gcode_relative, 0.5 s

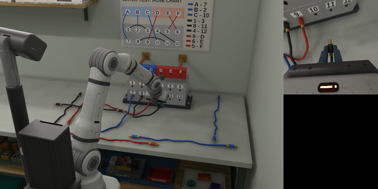R 624 -158 933, 52 -3 -85, -7 -100 0, 15. Base. Camera -847 -581 1739, 85 30 -44, 33 -94 -1

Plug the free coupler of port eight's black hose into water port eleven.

G91 G1 X81.6 Y-22.0 Z-16.5 A0.0 B-0.2 C9.0 S0.0
